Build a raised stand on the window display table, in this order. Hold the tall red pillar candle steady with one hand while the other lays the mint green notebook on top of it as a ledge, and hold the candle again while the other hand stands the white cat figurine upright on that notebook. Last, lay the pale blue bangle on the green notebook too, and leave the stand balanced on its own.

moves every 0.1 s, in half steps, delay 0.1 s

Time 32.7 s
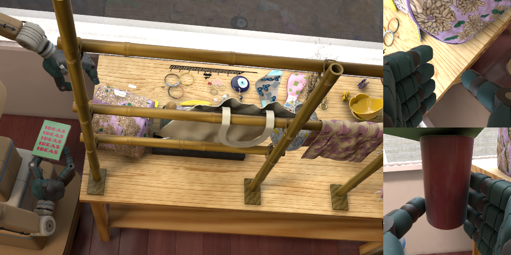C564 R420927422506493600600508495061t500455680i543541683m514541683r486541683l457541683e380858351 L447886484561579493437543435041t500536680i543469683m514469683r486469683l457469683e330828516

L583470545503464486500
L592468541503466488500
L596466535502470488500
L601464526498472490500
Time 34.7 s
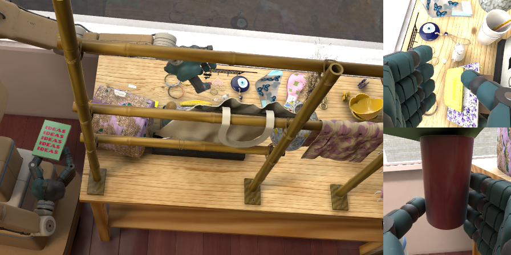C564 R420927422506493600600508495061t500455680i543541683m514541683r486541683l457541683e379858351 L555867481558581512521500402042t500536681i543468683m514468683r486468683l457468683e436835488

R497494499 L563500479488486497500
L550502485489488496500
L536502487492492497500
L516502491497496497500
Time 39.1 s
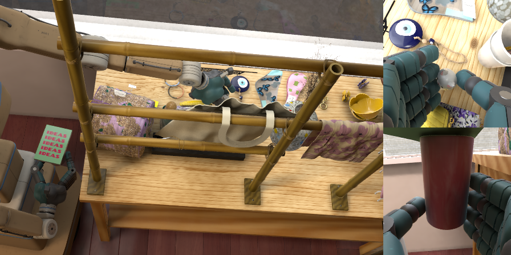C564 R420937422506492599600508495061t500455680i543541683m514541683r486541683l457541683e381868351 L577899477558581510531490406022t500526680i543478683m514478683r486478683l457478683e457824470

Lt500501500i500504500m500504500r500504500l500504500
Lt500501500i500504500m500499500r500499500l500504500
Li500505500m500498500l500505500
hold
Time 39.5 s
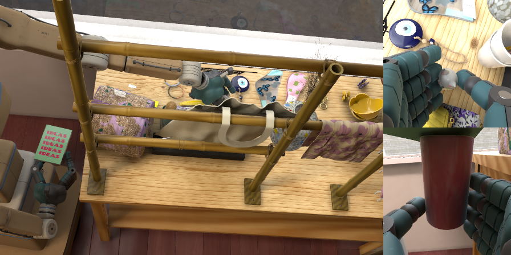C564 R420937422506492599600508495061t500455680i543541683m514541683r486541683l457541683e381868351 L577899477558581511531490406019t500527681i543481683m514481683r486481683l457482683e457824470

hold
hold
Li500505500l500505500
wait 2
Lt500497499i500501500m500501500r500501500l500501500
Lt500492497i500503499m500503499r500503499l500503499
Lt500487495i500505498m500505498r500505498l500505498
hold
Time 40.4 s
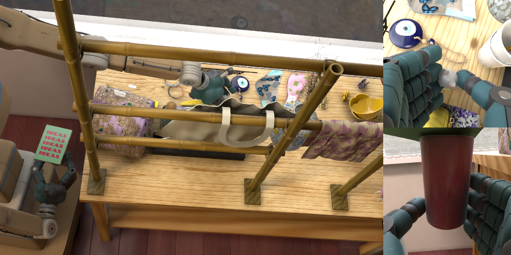C564 R420937422506492599600508495061t500455680i543541683m514541683r486541683l457541683e381868351 L577899477558581511531490406017t500525680i543482683m514482683r486482683l457482683e457824470

Lm500505498r500505498
Lt500490497
hold
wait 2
R497492499
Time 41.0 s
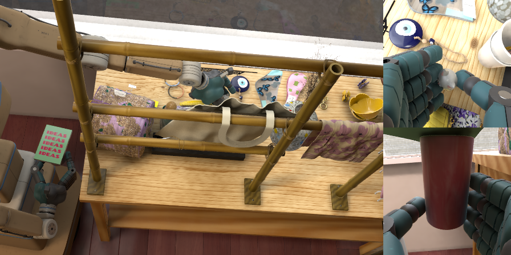C564 R420937422506492599600508495061t500455680i543541683m514541683r486541683l457541683e381868351 L577899477558581511531490406015t500524679i543483683m514483683r486483683l457483683e457824470

R497484499e503490501 L492482497e511470491
R497468499e506472499 L492466497e511452491
R499450498e496462502 L493448499e509444492
R497444499e486460504 L488442498e507444495
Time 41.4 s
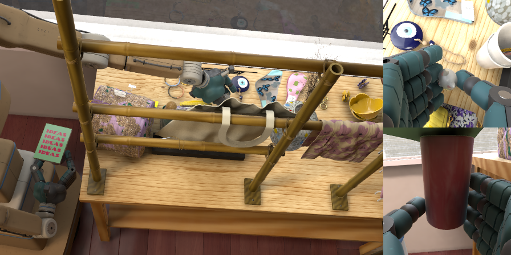C564 R421932422506492599600508495061t500455680i543541683m514541683r486541683l457541683e379864351 L577894477558581510531490406015t500524679i543483683m514483683r486483683l457483683e458819470

R496450500e500456500 L488448498e508442492
R496462500e537452495 L491462499e514434487
R499478498e537468495 L492480497e516450487
R499488498 L492490497
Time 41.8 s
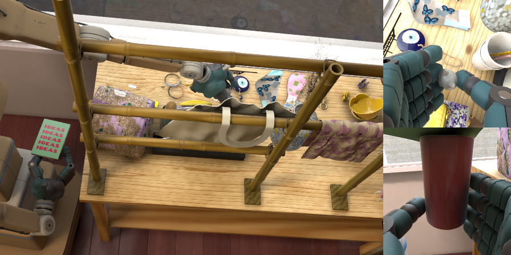C564 R420925423506492599600508494061t500455680i543541683m514541683r486541683l457541683e380857351 L577887477558581511531490406015t500524679i543483683m514483683r486483683l457483683e458812470

hold
hold
hold
L477476503500504504500
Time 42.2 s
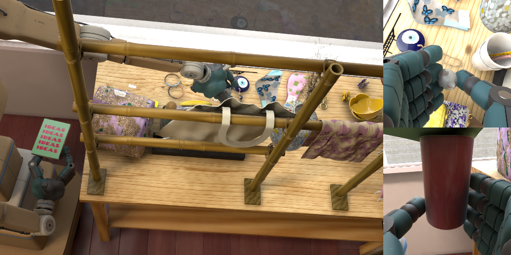C564 R420925423506492600600508495061t500455680i543541683m514541683r486541683l457541683e380856351 L577887477558581510531490406015t500524679i543483683m514483683r486483683l457483683e458811470

L464458507499508509500
L451448508497516514500
L444444502495524519500
L434440498494528522500
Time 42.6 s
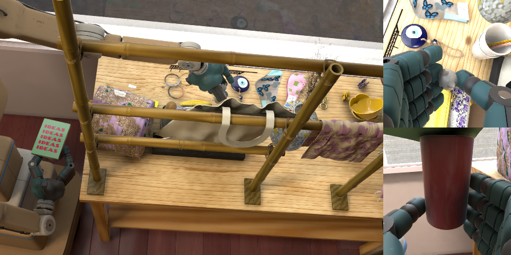C564 R420925423506492599600508495061t500455680i543541683m514541683r486541683l457541683e380856351 L569879478552585505524491403015t500524679i543483683m514483683r486483683l457483683e453818477

L425436493492530523500
L415436491492530523500
L413434490492532521500
L409436487491530519500
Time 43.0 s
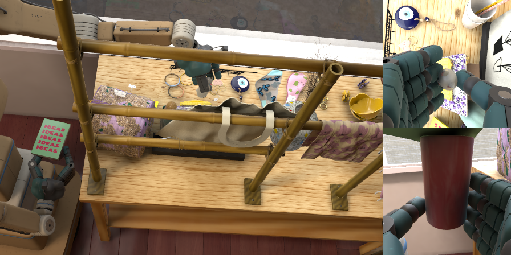C564 R420925423506492599600508495061t500455680i543541683m514541683r486541683l457541683e380856351 L553867477538592492505489401015t500524679i543483683m514483683r486483683l457483683e448820488

L409436485490528517500
L407440481489528516500
L406440479489526516500
L406442479489524516500
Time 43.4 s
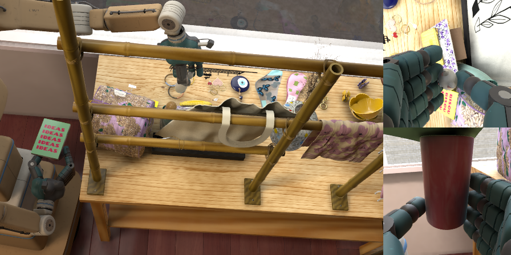C564 R420925423506492599600508495061t500455680i543541683m514541683r486541683l457541683e380856351 L534854474525595479486482403015t500524679i543483683m514483683r486483683l457483683e442820499

L405446478489524516500
L404450474487522514500
L403452472487518514500
L402456470487516514500
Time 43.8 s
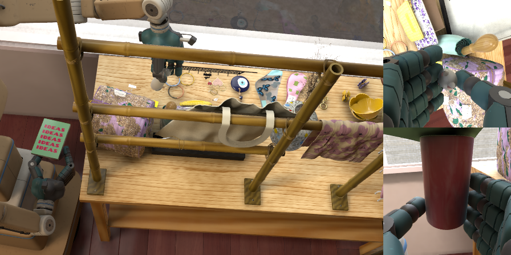C564 R420925423506492599600508495061t500455680i543541683m514541683r486541683l457541683e381856351 L511843468511594468472472408015t500524679i543483683m514483683r486483683l457483683e435819511

L401464467487514516500
L399472463487512516500
L399478458487512516500
L399486457487512516500
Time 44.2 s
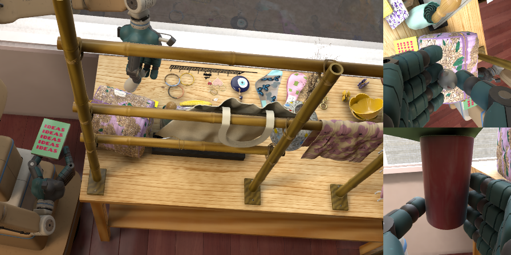C564 R420925423506492599600508495061t500455680i543541683m514541683r486541683l457541683e381856351 L491837461499592460468462413015t500524679i543483683m514483683r486483683l457483683e428818518

L399492457489512516500
L399500457490514513500
L400508454491518510500
L401516453491524504500
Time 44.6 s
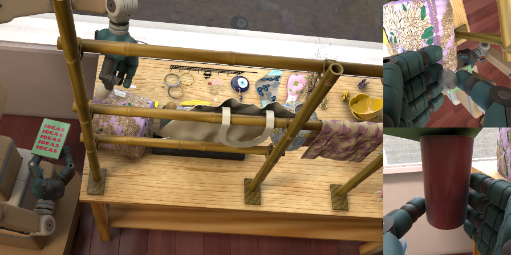C564 R420925423506492599600508495061t500455680i543541683m514541683r486541683l457541683e381856351 L472837453489589455464454419015t500524679i543483683m514483683r486483683l457483683e422821520

L405524456490528498500
L413530459489532494500
L421534464489532490500
R499494498498500501500 L432536468489532485500
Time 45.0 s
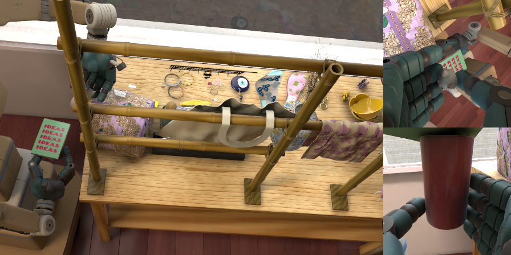C564 R420925423506492600600508495061t500455680i543541683m514541683r486541683l457541683e381856351 L453843444482586452447451431015t500524679i543483683m514483683r486483683l457483683e413830518

L440534472488532483500
R496494500497500499500 L445532474488530481500
R498494501497500499500 L450534474489528479500
R498494501496500502500 L453532477489528479500
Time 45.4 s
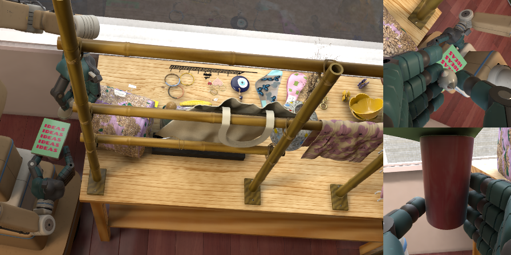C564 R420924423506494600600508495061t500455680i543541683m514541683r486541683l457541683e377856351 L441851438483584449427454450015t500524679i543483683m514483683r486483683l457483683e399840512

L456532478489528479500
L457530477490528478500
L458530479490526476500t500491498m500506498r500506498
L462530477490526476500
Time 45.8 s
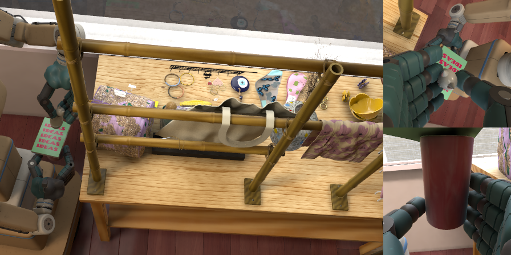C564 R420924423506496600599509495061t500455680i543541683m514541683r486541683l457541683e374857352 L431859433486582445411465470015t500524679i543483683m514483683r486483683l457483683e383849503

L463530479490526476500
L469526479490524478500
R499494498499500498500 L474522481493520479500
L479518481494518481500
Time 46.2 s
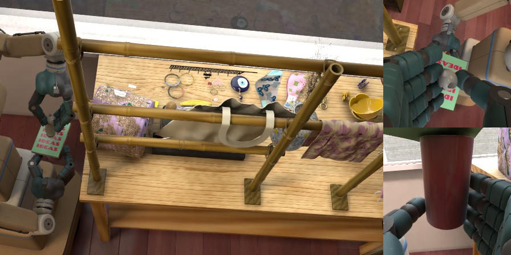C564 R420924423506496600599509495061t500455680i543541683m514541683r486541683l457541683e374857352 L425865429489580441403479490015t500524680i543483683m514483683r486483683l457483683e366853492

L482516484493514483500
L486512487494512487500
L490508491498508490500
L495502493499504494500
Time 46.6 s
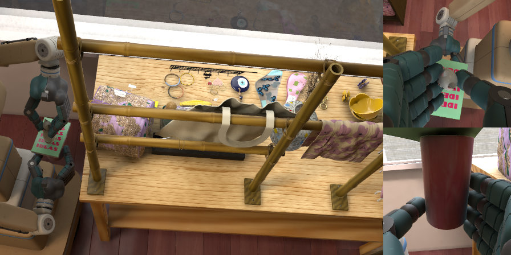C564 R420924423506496600600508495061t500455680i543541683m514541683r486541683l457541683e373857352 L422869426492578438400490501015t500524680i543483683m514483683r486483683l457483683e356854482

hold
hold
hold
L497498499
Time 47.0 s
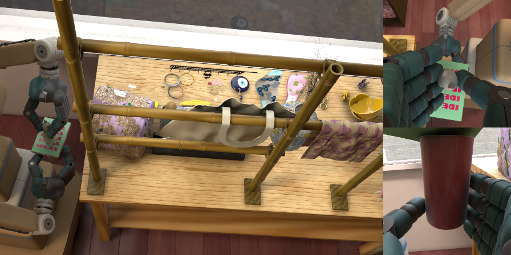C564 R420924423506496600600508495061t500455680i543541683m514541683r486541683l457541683e373857352 L421870426493578438400492502015t500524680i543483683m514483683r486483683l457483683e354854480

hold
L498508494
L499518492503500501500
L499520492
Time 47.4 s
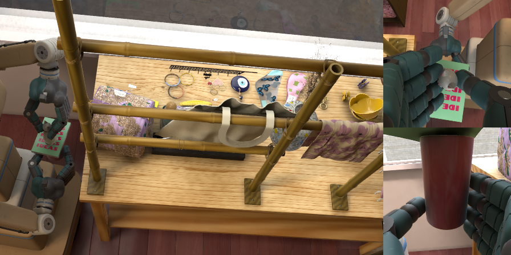C564 R420924423506496600600508495061t500455680i543541683m514541683r486541683l457541683e373857352 L421871425493578438400492502015t500524680i543483683m514483683r486483683l457483683e353854478

L499516492
L498510496
L497504499503500501500
hold
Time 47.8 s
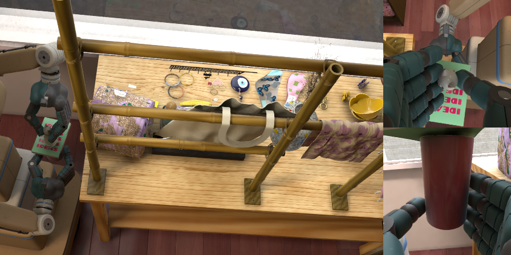C564 R420925422506497600599508494061t500455680i543541683m514541683r486541683l457541683e373857352 L422874424492579439400492502015t500524680i543483683m514483683r486483683l457483683e352855472

hold
L498504501
L498506501
hold
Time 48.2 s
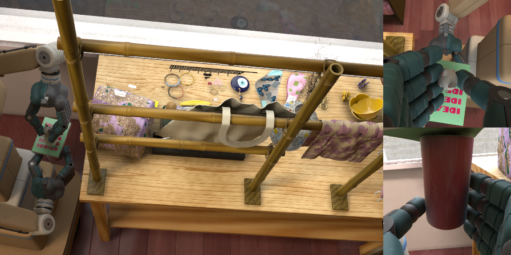C564 R420925423506497600599508495061t500455680i543541683m514541683r486541683l457541683e373857352 L422874424492579439400491502015t500524680i543483683m514483683r486483683l457483683e352855472

hold
Lt500493498i500503499m500504498r500504498l500503499
Lt500498500i500501500m500501500r500501500l500501500
Lt500501500i500499500m500499500r500499500l500499500
Lt500501500i500498500m500498500r500498500l500498500
Lt500502500i500498500m500498500r500498500l500498500
Lt500502500i500497500m500497500r500497500l500497500
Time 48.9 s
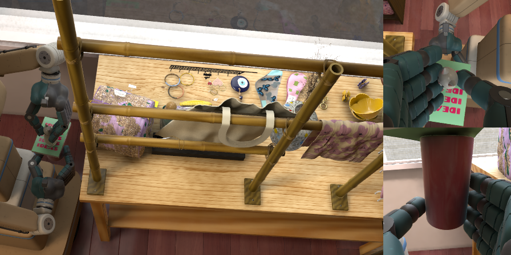C564 R420924423506496600600508495061t500455680i543541683m514541683r486541683l457541683e373857353 L422875425492579440400491502018t500526680i543482683m514482683r486482683l457482683e352855472

L497498499t500506500i500493500m500492500r500492500l500493500
Lt500511500i500487500m500487500r500487500l500487500
Li500487500m500487500r500487500l500487500
hold
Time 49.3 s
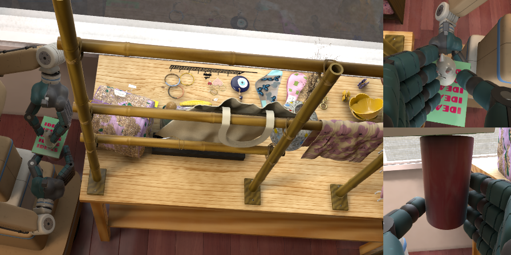C564 R420924423506496600600508495061t500455680i543541683m514541683r486541683l457541683e373857352 L422875425492579439400491501034t500532680i543472683m514472683r486472683l457472683e352855472

hold
hold
hold
hold
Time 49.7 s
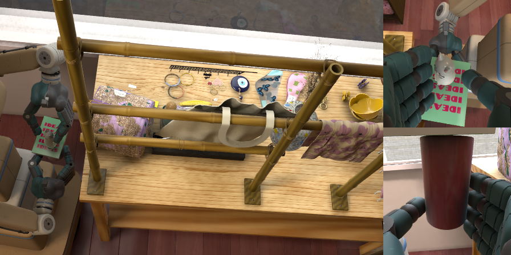C564 R420924423506496600600508495061t500455680i543541683m514541683r486541683l457541683e373857352 L422875425492579439400491501045t500537680i543466683m514466683r486466683l457466683e352855472

L504480514
L507462532503498503500
L510464553512488512500
L511478565521478524500
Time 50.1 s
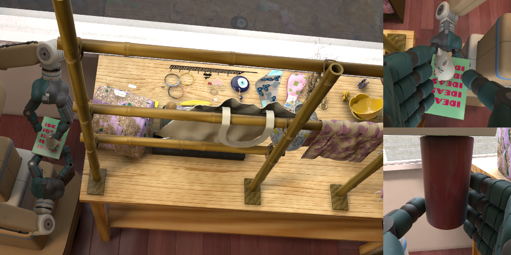C564 R420924422506496600600508495061t500455680i543541683m514541683r486541683l457541683e373857352 L423872428492580440400490501046t500537680i543466683m514466683r486466683l457466683e356854482

L509492566527466528500
L510502563528458525500
L510508559527452523500
R497496499499500498500 L512512558527450521500
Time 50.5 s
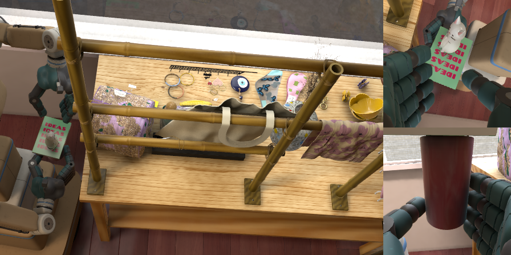C564 R420924423506496600600508495061t500455680i543541683m514541683r486541683l457541683e373857352 L425870444489589455408474470046t500537680i543466683m514466683r486466683l457466683e367846507

R498496501497500497500 L516514558527450517500
R498494501494500496500 L519514559528450514500
R497492499496500495500 L523516564529448511500
R497494499496500495500 L529518568528448510500
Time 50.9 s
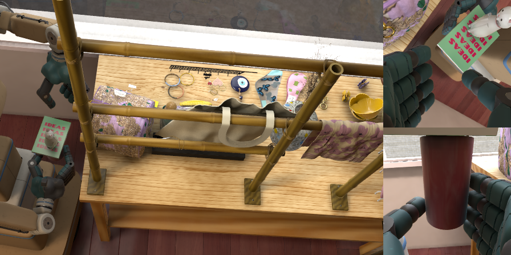C564 R420924423506499600600506494061t500455680i543541683m514541683r486541683l457541683e369857354 L430874457491595470431473433046t500537680i543466683m514466683r486466683l457466683e370842515

L541520574528454503500
R498494501497500499500 L553522577526466500500
R497494499499500498500 L566522572523488492500
L575520563519508488500
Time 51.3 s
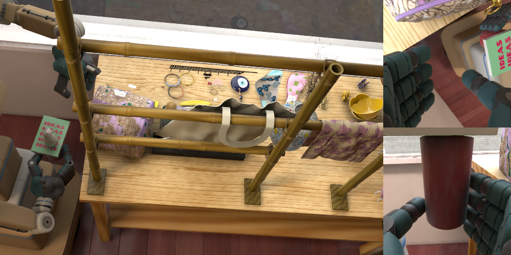C564 R420924423505502600600504495061t500455680i543541683m514541683r486541683l457541683e366857355 L440879474495599487455486412046t500537680i543466683m514466683r486466683l457466683e376838520

L583518556515528485500
R499496498 L588518552513542484500
L591516545511546484500
L594514540510546483500
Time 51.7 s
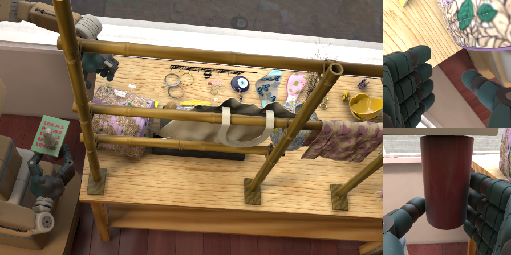C564 R420924423505502600600504494061t500455680i543541683m514541683r486541683l457541683e366857354 L456884485502600496440498420046t500537680i543466683m514466683r486466683l457466683e382837521

L595514538510544483500
L596514535510540483500
L598514530507536482500
L598514530507534482500
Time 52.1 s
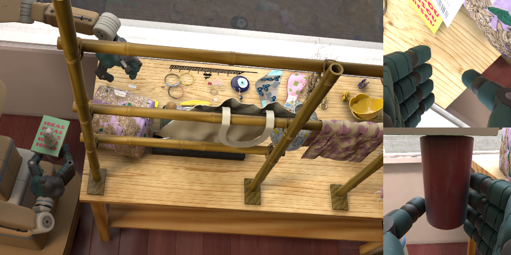C564 R420924423506502600600504494061t500455680i543541683m514541683r486541683l457541683e366857354 L480888495513599500417511446046t500537680i543466683m514466683r486466683l457466683e395837518

L597516528510532483500
L599516527509532481500
L598516525509530481500
L596516526511528480500
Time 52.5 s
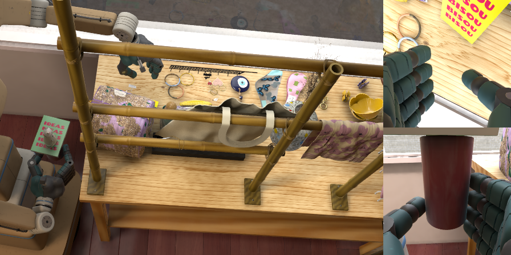C564 R420924423506502600600504494061t500455680i543541683m514541683r486541683l457541683e366857354 L502893502524597500408523467046t500537680i543466683m514466683r486466683l457466683e406836514

L589518520511526480500
L581520517510524483500
L568522512508522483500
L556522509509520485500
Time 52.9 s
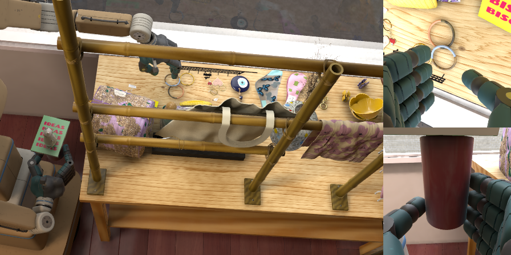C564 R420924423506502600600504494061t500455680i543541683m514541683r486541683l457541683e366857354 L521898507535594501407535485046t500537680i543466683m514466683r486466683l457466683e416835509

L544522505508516488500
L532518499507512491500
L514510496504508494500
L502500495
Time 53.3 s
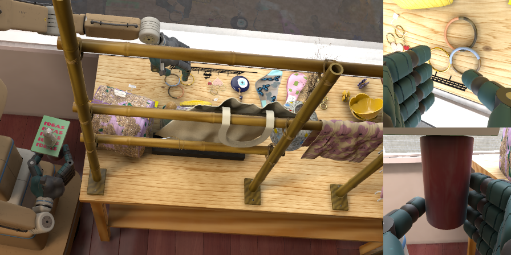C564 R420924423506502600600504494061t500455680i543541683m514541683r486541683l457541683e366857354 L530903509541591501409541496046t500537680i543466683m514466683r486466683l457466683e420835506

hold
hold
hold
hold
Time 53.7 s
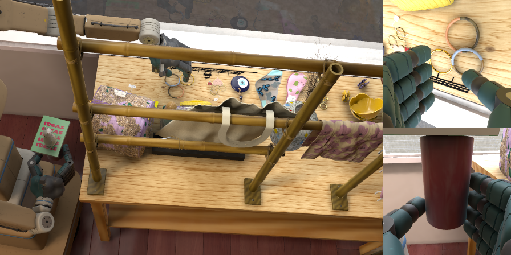C564 R420924423506502600600504494061t500455680i543541683m514541683r486541683l457541683e366857354 L530903509542591501409542497046t500537680i543466683m514466683r486466683l457466683e420835506

L498494496
hold
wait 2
L499516498t500495500i500504500m500504500r500504500l500504500
L497536499
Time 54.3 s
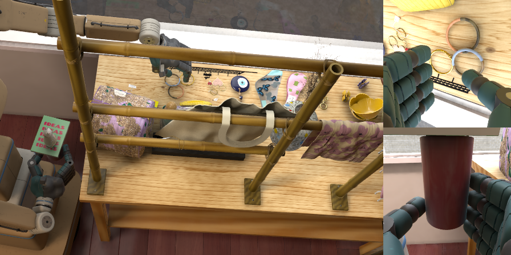C564 R420924423505502600600504494061t500455680i543541683m514541683r486541683l457541683e366857354 L530903509542591501409542497046t500537680i543466683m514466683r486466683l457466683e420835505

L497540499t500495500
L496528500t500495500i500504500m500504500r500504500l500504500
L486512497502502499500t500496500
L475502498t500500501i500499500m500499500r500499500l500499500
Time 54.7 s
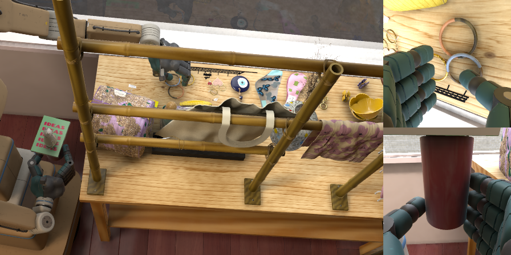C564 R420924423505502600600504494061t500455680i543541683m514541683r486541683l457541683e366857354 L531911509542591501409542497037t500533680i543470683m514470683r486470683l457470683e421836502

L468498496501504502500t500495499i500501500m500501500r500501500l500501500
L466498497499504503500t500490497i500504499m500504499r500504499l500504499
L462498497499506503500t500485495i500507499m500507499r500507499l500507499
L459496496501506502500
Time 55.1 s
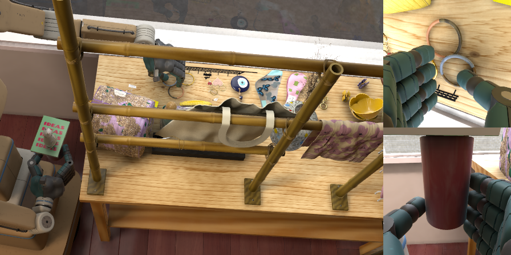C564 R420924423505502600600504494061t500455680i543541683m514541683r486541683l457541683e366857354 L525912508541591500409541500030t500528680i543472683m514472683r486472683l457472683e416838504

L455496496501506502500t500506502i500499501m500499501r500499501l500499501
L450498495500506504500
L444498496500508504500
L441498495500508504500
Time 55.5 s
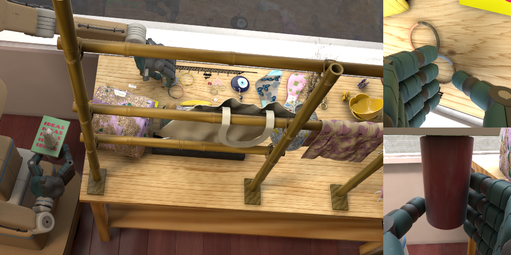C564 R420924423505502600600504494061t500455680i543541683m514541683r486541683l457541683e366857354 L514912508539592498408539505025t500525679i543474683m514474683r486474683l457474683e405840509

L437498495500510504500
L435498495500510504500
L430498493500510504500
L425500489499510503500t500502501
